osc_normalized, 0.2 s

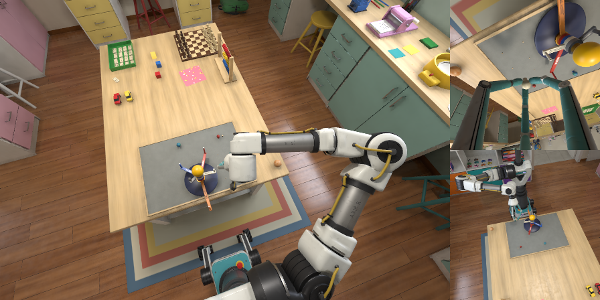R 545 -136 169, 45 -4 -89, 72 60 34, 17, tips 0 -12 199, 14 9 199, -13 8 199. Base. Camera 262 -26 927, 40 -12 -91, -31 -95 -1

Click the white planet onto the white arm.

[-0.023, 0.235, -0.021, -0.014, -0.045, 0.197, 0.98, 0.000, 0.000, 0.000, 0.000, 0.000, 0.000, 0.000, 0.000, 0.000, 0.000, 0.000, 0.000]
